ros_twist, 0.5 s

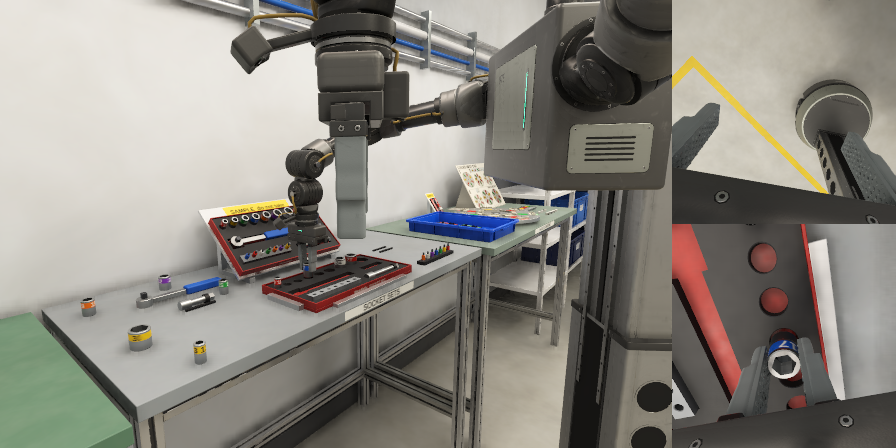R 578 -260 931, 0 0 -100, 79 -61 0, 25. L 411 469 1202, 0 0 -100, 0 -100 0, 110. Base. Camera 396 821 1255, 9 -98 -18, -100 -9 -2

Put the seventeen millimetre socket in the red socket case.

right_twist: {linear: {x: 0.000, y: 0.000, z: -0.027}, angular: {x: 0.00, y: 0.00, z: 0.00}}
right_gripper: {position: 0.040}
left_twist: {linear: {x: 0.000, y: 0.000, z: 0.000}, angular: {x: 0.00, y: 0.00, z: 0.00}}
left_gripper: {position: 0.110}
cmd_vel: {linear: {x: 0.000, y: 0.000}, angular: {z: 0.000}}
